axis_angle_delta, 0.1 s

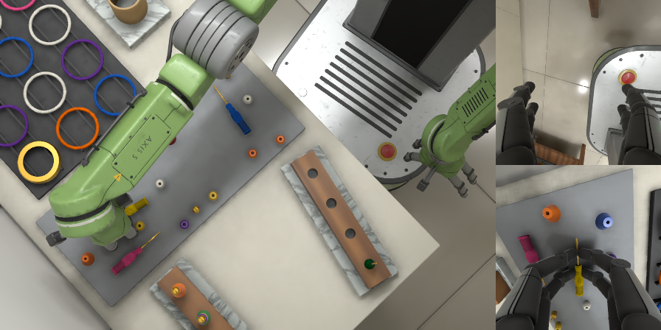R 646 -212 803, -1 0 -100, -40 -92 0, 0, tips 18 -9 144, 18 7 144, -18 12 146, -18 -12 146. L 140 239 393, -2 20 -98, 0 -98 -20, 126, tips 18 74 147, 18 -74 147, -18 -74 147, -18 74 147. Base. Camera 589 38 2146, -11 -9 -99, -59 81 0

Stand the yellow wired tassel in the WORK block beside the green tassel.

right position: -0.4 0.8 1.9; rotation: -0.08 -0.91 0.40 2.5; thumb: 0.0 0.2 -0.1; index: 0.0 -0.4 -0.1; middle: 0.0 -0.9 -0.3; ring: 0.0 0.9 -0.4
left position: 0.0 0.0 0.0
base: 0.0 0.0 0.0
